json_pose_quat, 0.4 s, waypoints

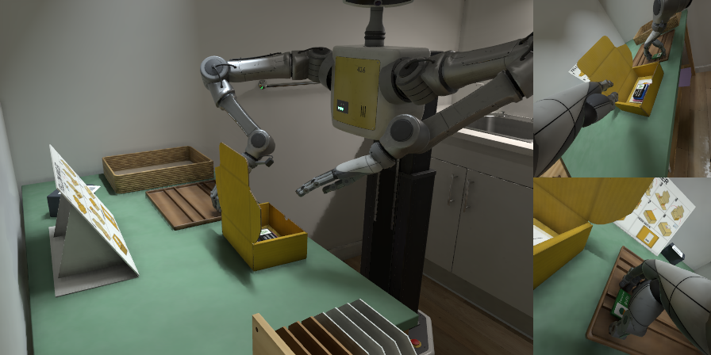R 512 -119 827, 0 0 -100, 99 -11 0, 72, tips 12 7 134, 25 96 136, 6 96 135, -11 97 131. L 422 346 977, 8 -6 -99, -70 70 -10, 40, tips 30 -104 101, 29 -155 105, 5 -166 110, -19 -156 105. Base. Camera 1070 1127 1396, -46 -83 -33, -88 48 0
{"right": {"position": [0.512, -0.119, 0.827], "rotation": [0.002, 0.746, 0.665, -0.002], "gripper": 0.072, "thumb": [0.012, 0.007, 0.134], "index": [0.025, 0.096, 0.136], "middle": [0.006, 0.096, 0.135], "ring": [-0.011, 0.097, 0.131]}, "left": {"position": [0.422, 0.346, 0.977], "rotation": [0.028, -0.382, 0.923, -0.044], "gripper": 0.040, "thumb": [0.030, -0.104, 0.101], "index": [0.029, -0.155, 0.105], "middle": [0.005, -0.166, 0.110], "ring": [-0.019, -0.156, 0.105]}, "base": [0.000, 0.000, 0.000]}

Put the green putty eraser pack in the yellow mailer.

{"right": {"position": [0.512, -0.118, 0.826], "rotation": [0.002, 0.746, 0.666, 0.000], "gripper": 0.068, "thumb": [0.012, 0.010, 0.134], "index": [0.025, 0.093, 0.136], "middle": [0.006, 0.093, 0.135], "ring": [-0.011, 0.094, 0.131]}, "left": {"middle": [0.005, -0.166, 0.111]}}
